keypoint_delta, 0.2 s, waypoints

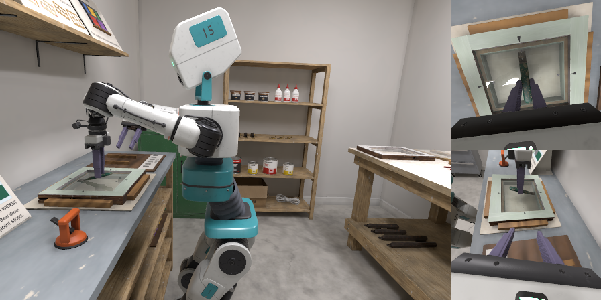R -493 284 1321, -15 71 -69, -98 0 21, 60. L -499 346 1047, -1 100 0, -5 0 100, 22. Base. Camera 412, 1 21 98, 100 -4 0

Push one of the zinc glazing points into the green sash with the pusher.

R500500500 L498500500502501478500501522 B500500500
